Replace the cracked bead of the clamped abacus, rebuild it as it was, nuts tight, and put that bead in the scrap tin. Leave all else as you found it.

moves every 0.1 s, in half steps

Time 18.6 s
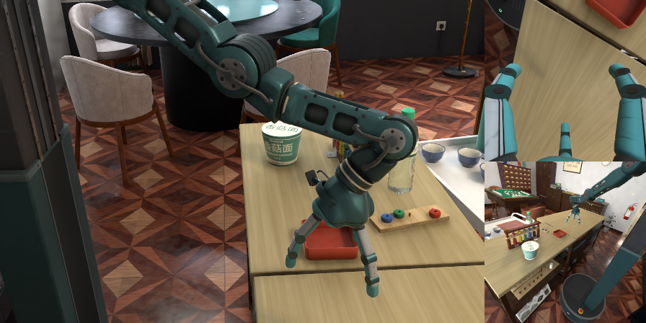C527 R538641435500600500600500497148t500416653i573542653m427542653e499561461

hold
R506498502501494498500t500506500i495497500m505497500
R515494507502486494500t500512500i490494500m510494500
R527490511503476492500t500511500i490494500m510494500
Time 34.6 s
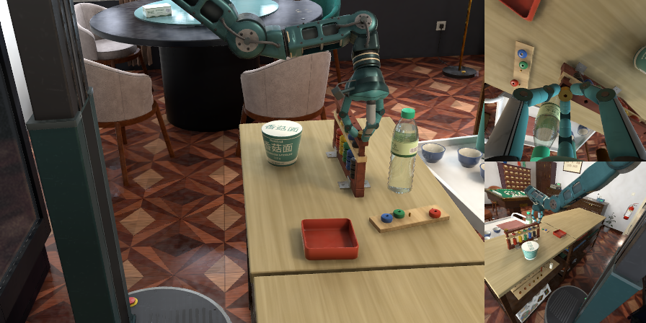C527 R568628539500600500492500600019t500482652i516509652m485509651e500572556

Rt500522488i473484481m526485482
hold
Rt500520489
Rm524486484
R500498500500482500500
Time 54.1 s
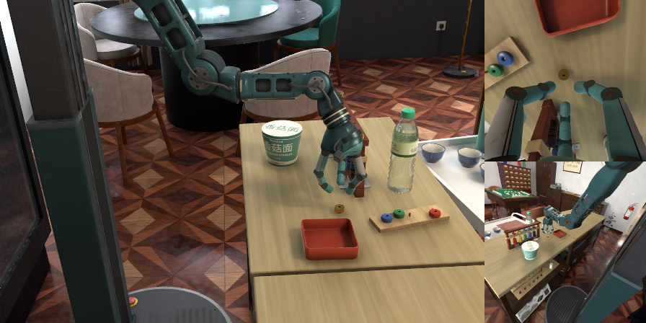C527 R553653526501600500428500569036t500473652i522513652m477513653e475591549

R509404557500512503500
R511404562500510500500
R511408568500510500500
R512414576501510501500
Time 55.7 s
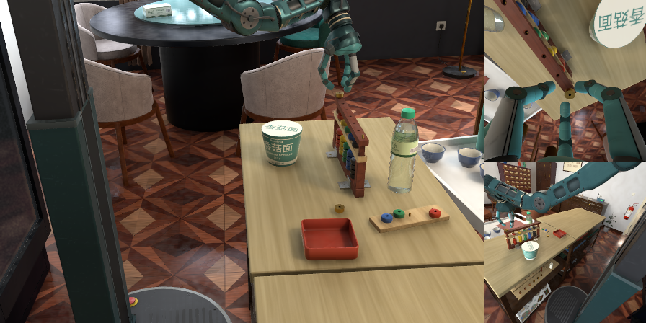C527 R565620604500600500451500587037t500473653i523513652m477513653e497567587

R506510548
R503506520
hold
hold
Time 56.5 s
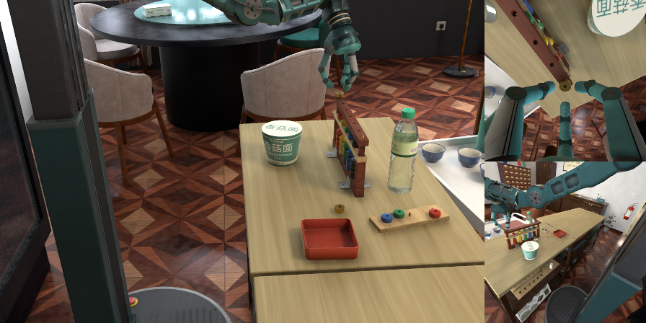C527 R565621609500600500451500587037t500473653i523513652m477513653e499562591

R499530499
R499534499
R500530500
R501518501
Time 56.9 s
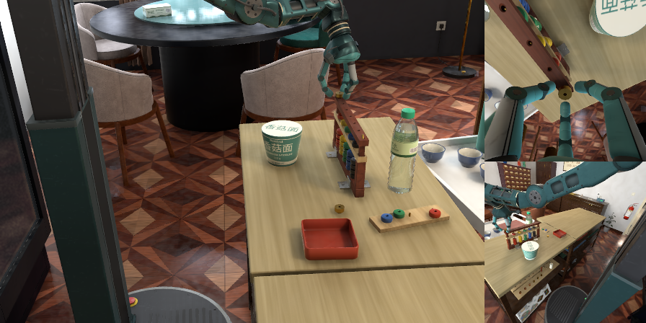C527 R565628609500600500451500587037t500473653i523513652m477513653e499561591

hold
hold
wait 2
Rt500506500i495497500m505497500
Rt500511500i490494500m510494500
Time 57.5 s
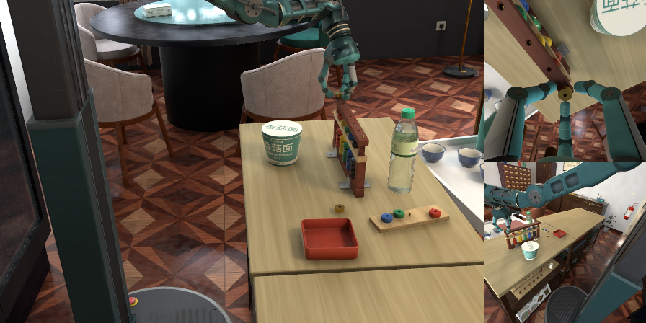C527 R565628609500600500451500587031t500476653i521512653m479512653e500561591

Rt500507500i495497500m506497500
Rt500507497i491495496m510494496
Rt500514493i482490489m518490489
Rt500522488i473485482m526485482
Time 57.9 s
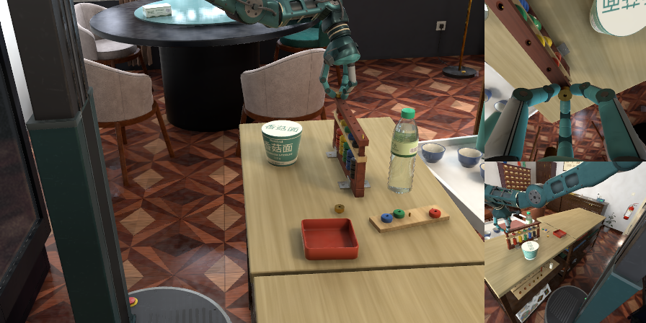C527 R565628609500600500451500587018t500482652i515509651m485508652e500561591

Rt500516492i480488488m520489488
Rt500515493i482489489m518490489
R500498500500482500500
R500498500500452500500
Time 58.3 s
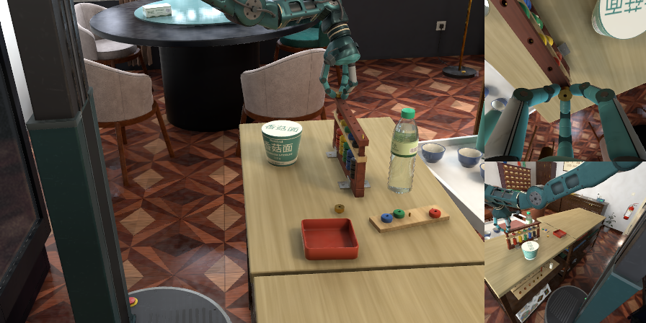C527 R565628609500600500443500582018t500482652i515509651m486508652e499562591

R500498500500428500500
R500498500500418500500
R500498500500418500500t500516492i480488488m519489488
R500498500501418499500t500518490i478487485m522487485
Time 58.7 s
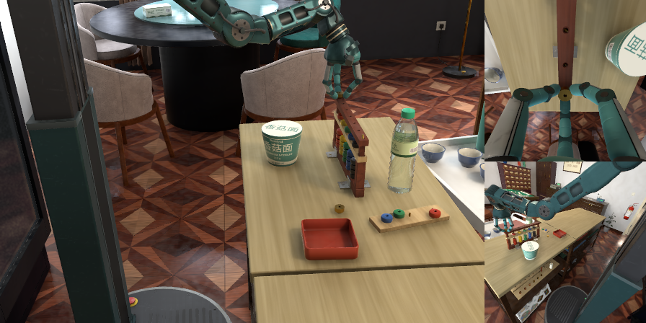C527 R565628609499600500408500539017t500482652i515509652m486508651e492574585

R500498500501416499500t500520489i475485483m524486483
R500498500500416500500t500521488i474484482m525485482
R500498500500436500500
R501498499500468500500
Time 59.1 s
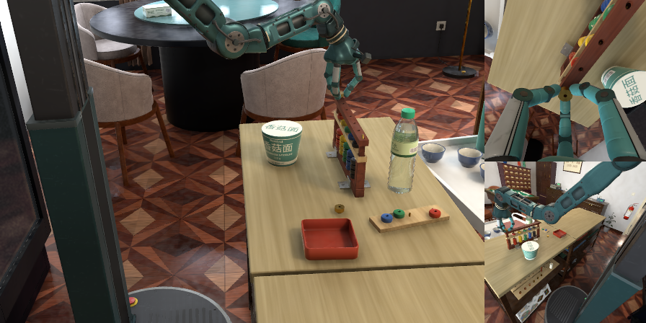C527 R565628609500600500401500489017t500483651i515509651m486508651e488579580

Rt500518490i477486484m523487485
Rt500514493i482489489m518490489
Rt500516492i479487487m520488487
Rt500508496i489493494m511494494
Rt500501500i499500500m501500500
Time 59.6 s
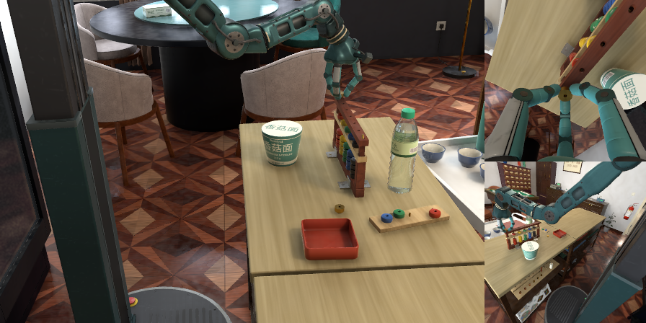C527 R565628609500600500401500488018t500482651i515509652m485509652e488579579

Rt500499500i501500500m499500500
Rt500499500i501501500m499500500
R500500500t500498499i501501499m499501499
Rt500497499i501501499m499501499
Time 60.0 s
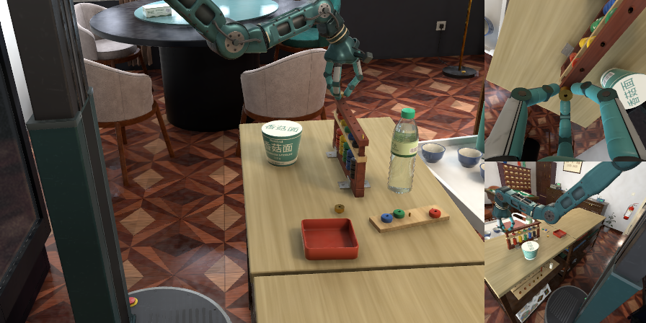C527 R565628609500600500401500488023t500480651i518510652m483510652e488579579

Rt500491501i508505500m492505500
hold
Rt500494501m493504501
Rt500497500
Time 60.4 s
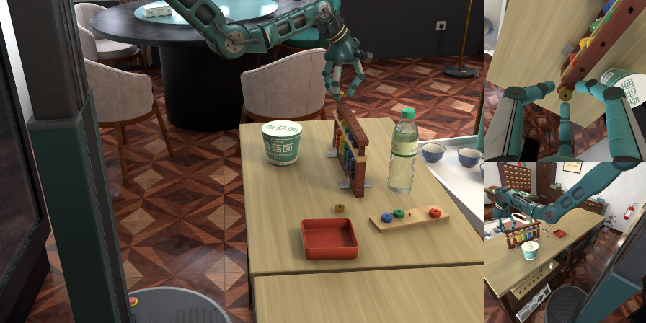C527 R565628609500600500401500488041t500471652i525515652m475515652e488579579

hold
hold
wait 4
R490498487500506500500
R473496462500516500500
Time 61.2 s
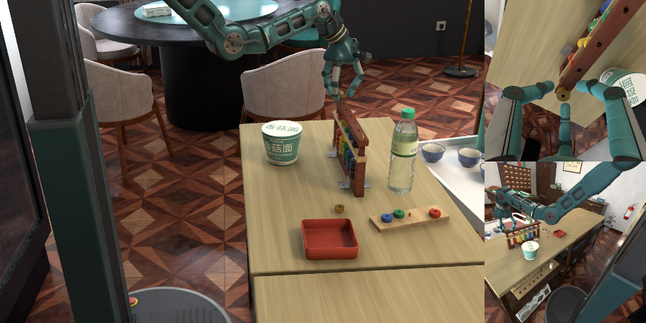C527 R564628607500600500400500491042t500470652i525515652m474515652e488580579

R463498460500522500500
R467498487500518500500
R486498517500510500500
R507500527
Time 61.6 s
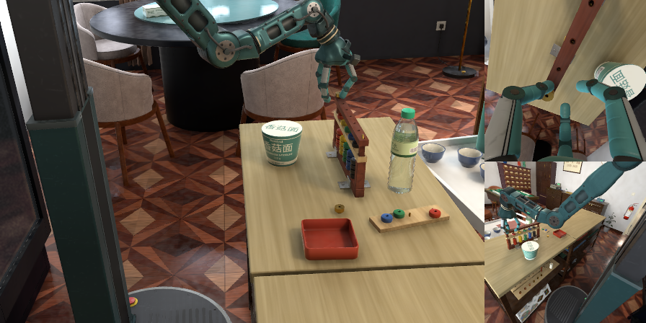C527 R559627604500600500400500502042t500470652i526515652m474515652e483584577

R517502531
R507502538
R492502537
R477500531t500504499
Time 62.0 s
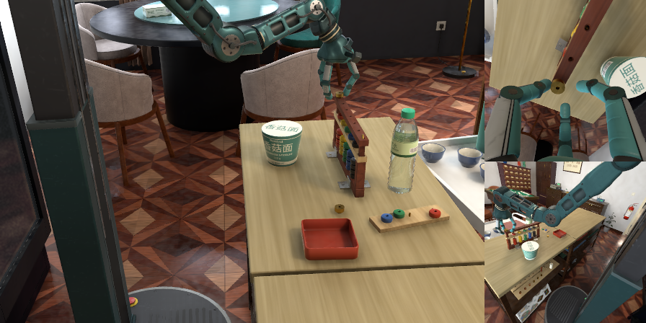C527 R560627611500600500400500502045t500466653i525515652m474515652e485581580

R465500516t500506499
R456500496t500507499
R463502475t500507498
R484502456
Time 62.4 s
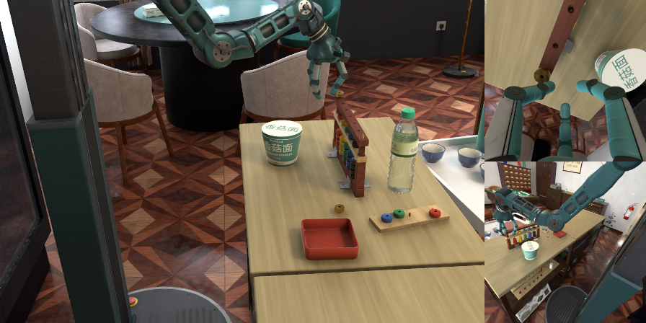C527 R553627610500600500400500501041t500473652i526515652m474515652e480585580

R511500455
R534500472t500499501
R544500498t500497501
R538500527t500495502
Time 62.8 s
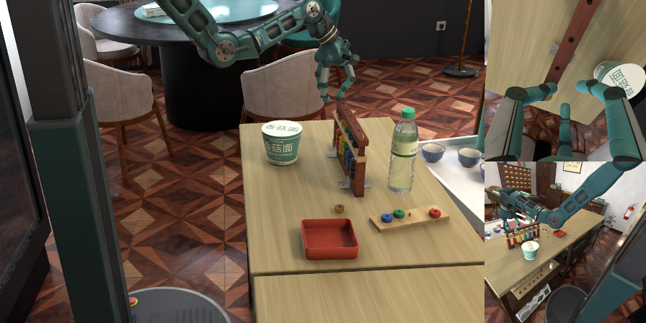C527 R559627604499600499400500502039t500476651i526515652m474515652e483584577

R517500545t500493502
R489500557t500495501
R465504538t500501500
R452502509t500504499
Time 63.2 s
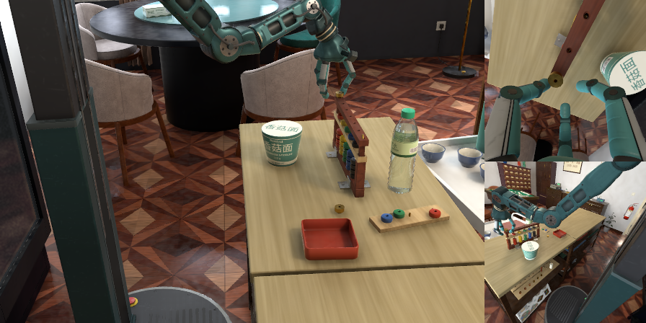C527 R557627613500600500400500502046t500465654i526515652m474515652e484582581

R458500477t500506499
R479500453t500506499
R510500448t500504499
R537502466
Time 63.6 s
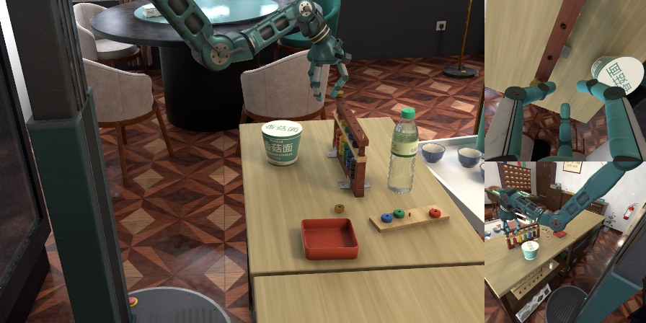C527 R554627605500600500400500501040t500474651i526515652m474515652e479586577

R545502494
R538502527t500495501
R517502545t500494502
R487500555
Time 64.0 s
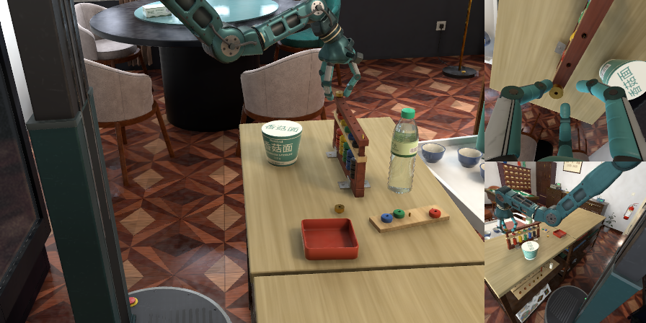C527 R561627609500600500400500502045t500466653i526515652m474515652e485581580

R462502536t500501500
R451500507t500504499
R459500476t500506499
R480502452t500507498
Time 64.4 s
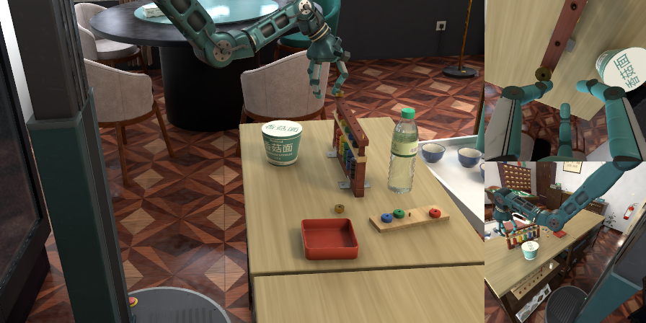C527 R553627611500600500400500500042t500471653i526515652m474515652e480585580

R510502448
R534502466
R545502497t500497501
R540502528t500495502
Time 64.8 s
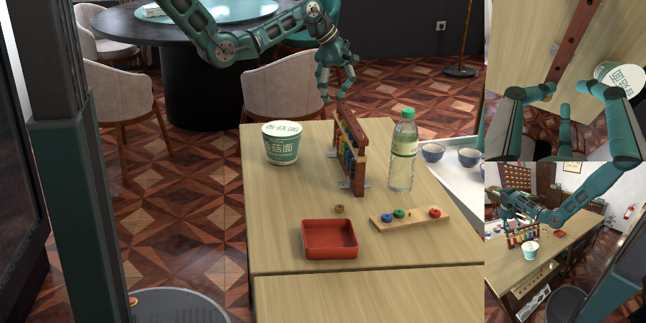C527 R559627604500600500400500502040t500474651i526515652m474515652e482584577

R517500545t500494502
R486500554t500496501
R475502548t500501500
R483500542t500504499
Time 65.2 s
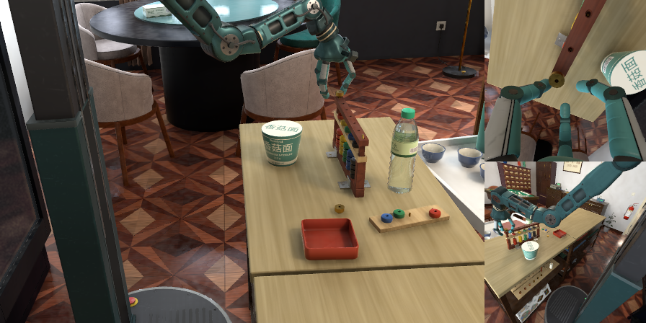C527 R558628614500600500400500502045t500467653i526515652m474515652e484581582

R509498511t500504499
R541500465
R547502448
R528500469
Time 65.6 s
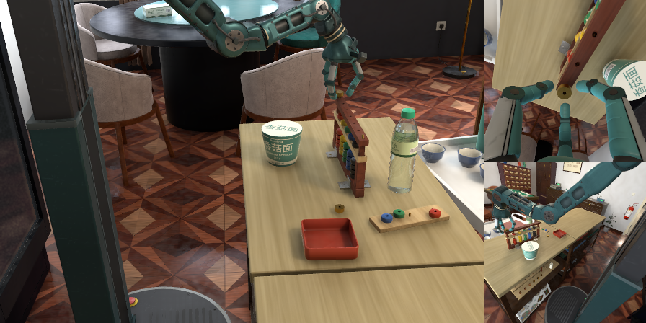C527 R565627609500600500400500501043t500470653i526515652m474515652e488579581

hold
R497500500
hold
R487500487500506500500
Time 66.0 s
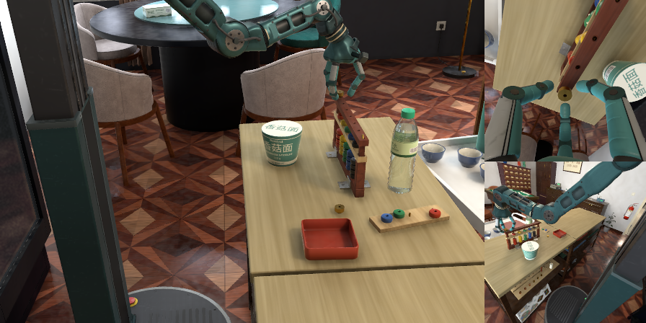C527 R565627609500600500400500502043t500470653i526515652m474515652e488579580

R470500465500518500500
R460500466500526500500
R467500496500528500500
R487498524500528500500
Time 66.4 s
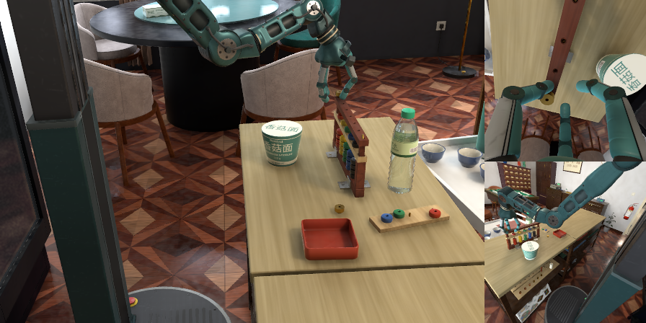C527 R558627605500600500402500519043t500470653i526515652m474515652e483583578

R510500530499530501500
R520500531499530501500
R520500540500528500500t500501500
R509502542500528500500
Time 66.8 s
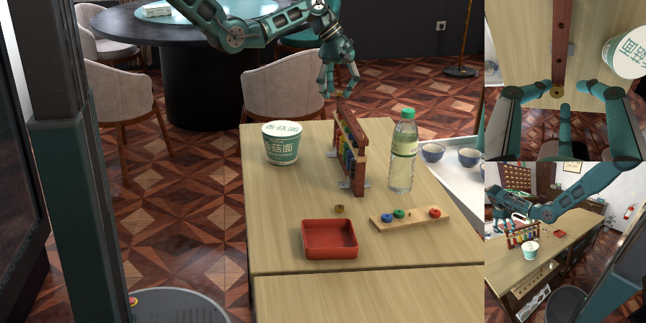C527 R562627611500600500408500540045t500467653i526515652m474515652e488577584

R496500541500528500500t500504499
R496500535500522500500t500505499
R509500531500514500500
R518498501t500503499
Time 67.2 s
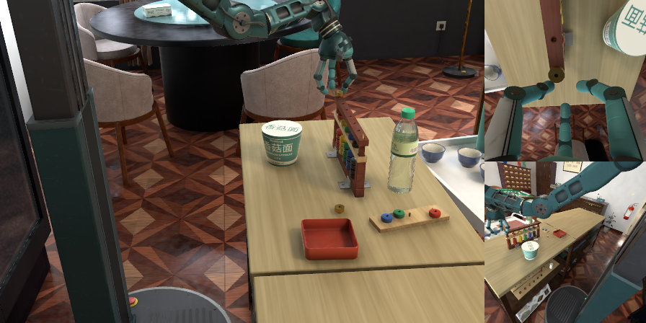C527 R563627618500600500415500552042t500471652i526515652m474515652e492571591

R520500452t500499500
R500502426
R465500439
R449498475
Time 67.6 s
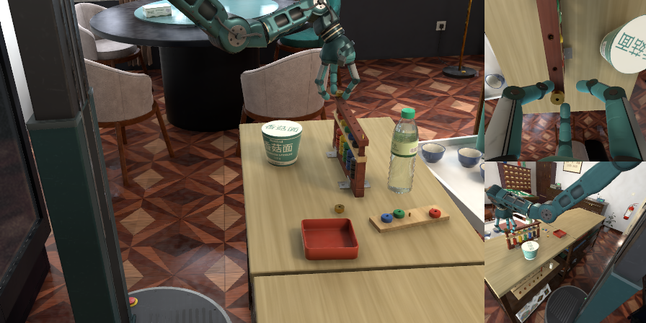C527 R560628606500600500415500552042t500470652i526515652m474515652e489577584

R465500507
R496500524
R520502520
R531500517
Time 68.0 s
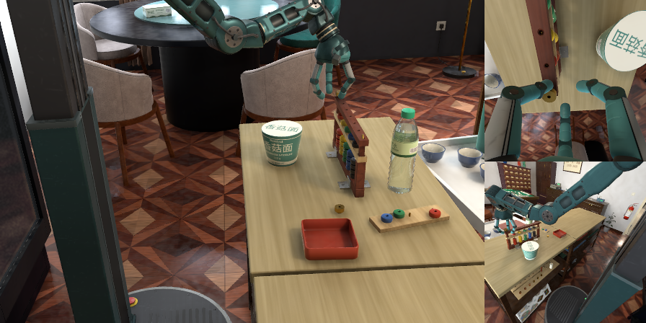C527 R559627609500600499415500553044t500468653i526515652m474515652e487578585

R524500527
R510500535t500504499
R494500537500500500500
R494500534t500505499
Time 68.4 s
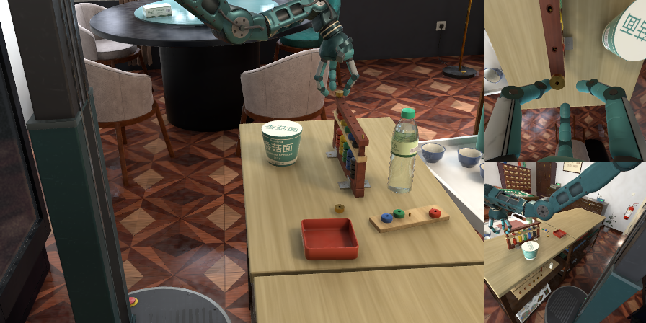C527 R562627615500600500415500552044t500468653i526515652m474515652e491573589

R504502530t500506499
R517500500t500504499
R521500450t500499500
R501500425
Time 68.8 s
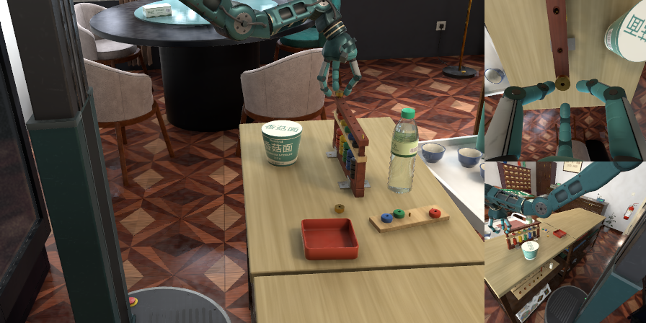C527 R565628611500600500415500553042t500472652i526515652m474515652e493571589

R463500441
R449500475
R465500507
R497498523
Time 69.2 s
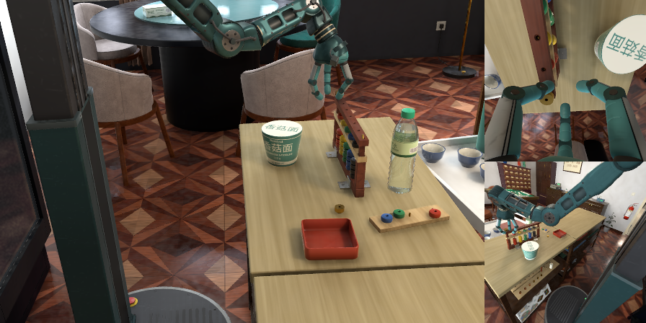C527 R557627608500600500415500553042t500471652i526515652m474515652e486580584

R521500521
R530502518
R524500527
R509502534
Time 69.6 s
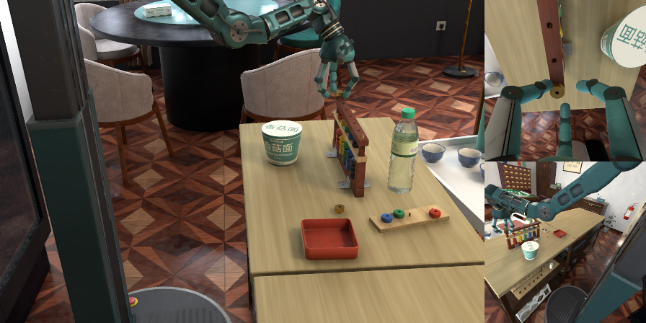C527 R562627611500600500415500553045t500467653i526515652m474515652e490575587

R494500537t500504499
R493500535t500505499
R504502530t500506499
R518498499
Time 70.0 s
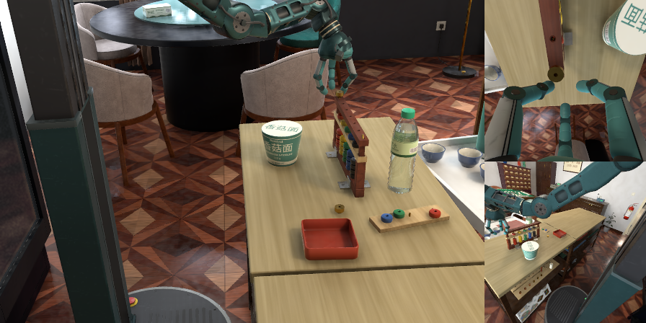C527 R562627618500600500415500552041t500472652i526515652m474515652e492570591

R523496449t500499500
R515498434501518501500
R504500459501546501500
R500498489500552500500
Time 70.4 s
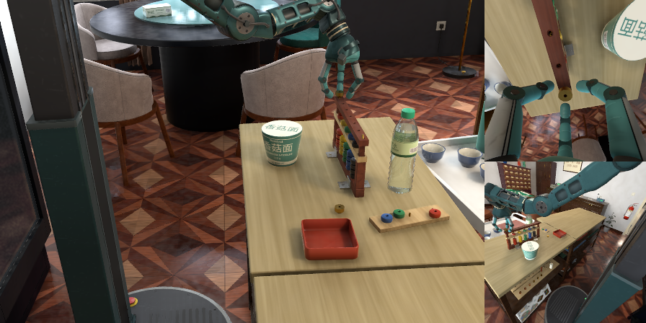C527 R565627608499600501427499569042t500470652i526515652m474515652e494570587

R499498501499530499500
R500500503
hold
hold
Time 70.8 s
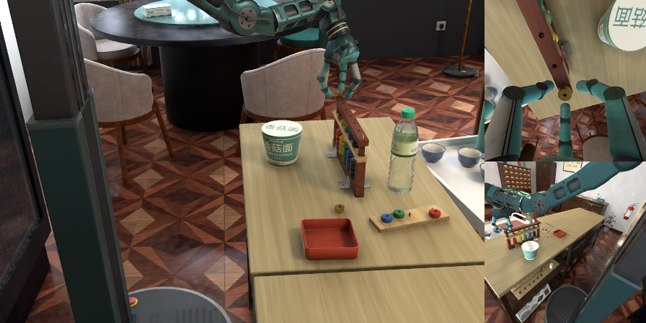C527 R565627609500600500433500574043t500470652i526515652m474515652e496568589

Rt500505500i496498500m505497500
Rt500511500i491495500m510494500
Rt500512500i490494500m511494500
Rt500505500i495497500m504498500
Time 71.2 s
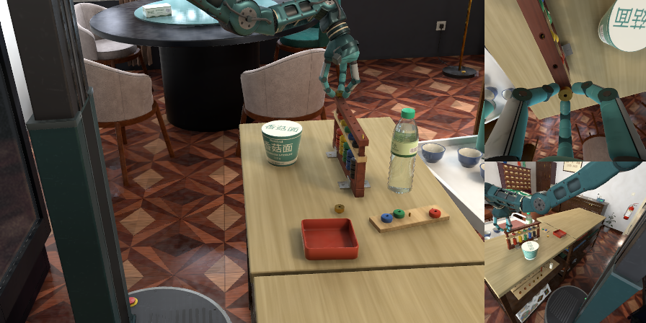C527 R565627608500600500433500574022t500481653i517510652m483510653e496567589

Rt500504498i495497498m506497497
Rt500505497i494496497m507496496
hold
hold
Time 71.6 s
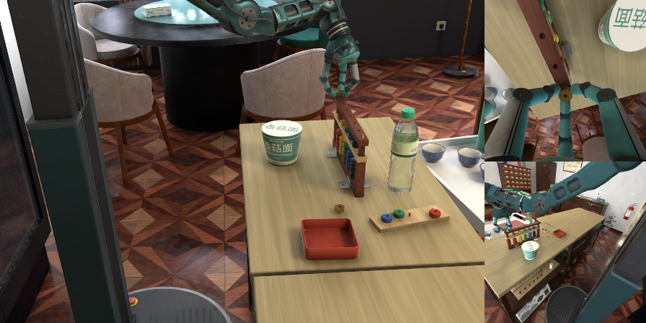C527 R565627608500600500433500574019t500482651i516509652m485509652e496567589

R499500501500480500500t500504499
R499500501500442500500
R499500499500414500500
R499498499500404500500
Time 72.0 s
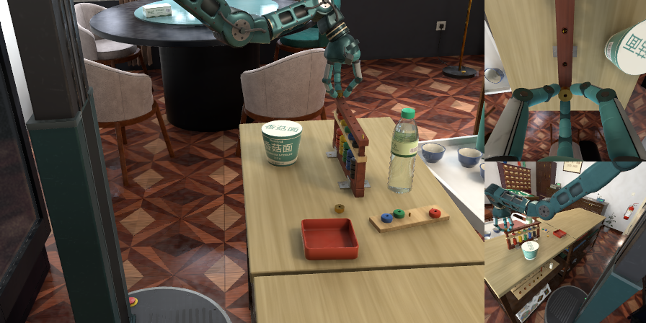C527 R565627609500600500408500539019t500482652i516509652m485509652e492574585

R500494500500424500500
R500494500500460500500
R500496500
hold
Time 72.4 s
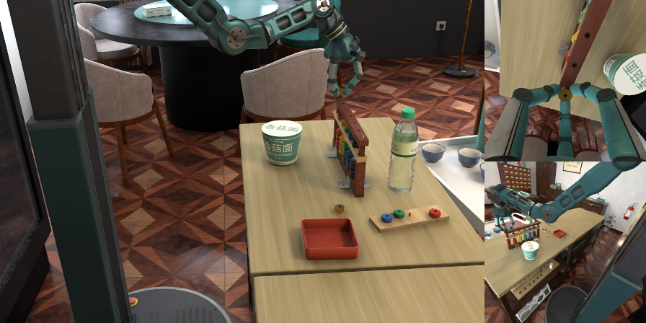C527 R565626609500600500401500513019t500482652i516509652m485509652e489577582

hold
R500490500
R496482501
R482480513501502499500
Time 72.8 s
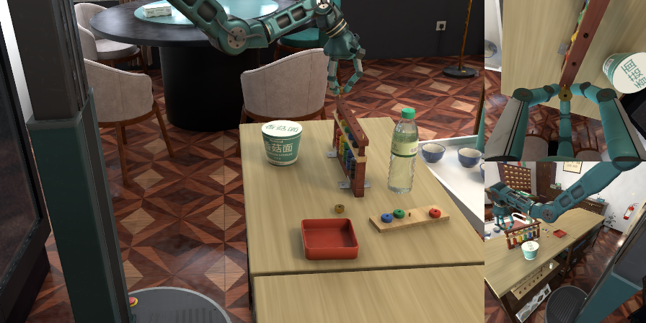C527 R564624609500600500401500513019t500482652i516509652m485509652e489577582

R462490527500504500500
R449516537t500505498i495496497m505497498
R442548541500504500500
R445568538500504500500
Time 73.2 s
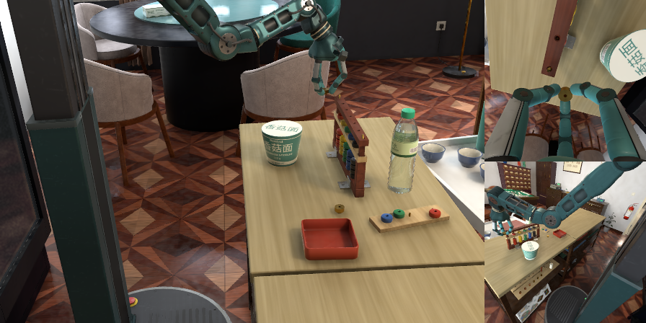C527 R554629617500600500401500516019t500482652i516509651m484509652e483581584

R451576535500504500500
R458580531500506500500
R463586526
R472590520501504501500
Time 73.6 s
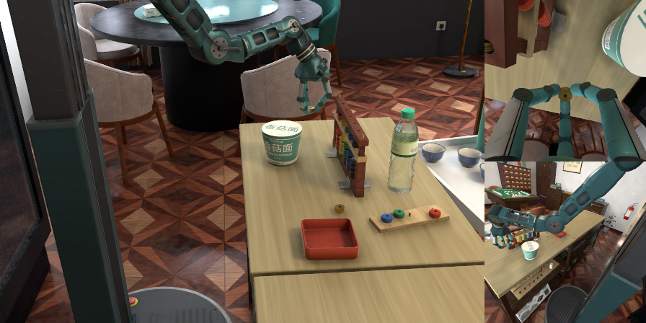C527 R545647623500600500402500519019t500482652i516509651m484509652e476585586

R480592514501504501500
R489582509500504500500
R494570506
R497550503501502499500
